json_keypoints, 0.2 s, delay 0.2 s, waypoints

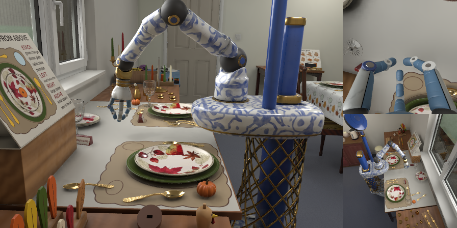R 549 -31 87, 13 -4 -99, -94 31 -14, 23, tips 0 -18 145, 15 8 145, -20 11 145. Base. Camera 319 1305 457, 0 -97 -25, -100 0 2
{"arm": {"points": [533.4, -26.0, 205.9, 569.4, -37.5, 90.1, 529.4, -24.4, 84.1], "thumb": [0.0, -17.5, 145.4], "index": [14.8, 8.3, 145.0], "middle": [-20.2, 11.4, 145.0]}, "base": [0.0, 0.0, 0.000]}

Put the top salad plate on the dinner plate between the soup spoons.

{"arm": {"points": [543.5, -63.4, 203.8, 593.1, -76.0, 92.8, 549.2, -64.7, 81.7], "thumb": [0.0, -20.5, 146.4], "index": [18.0, 11.1, 146.3], "middle": [-17.8, 10.2, 147.0]}, "base": [-0.1, 0.3, 0.000]}
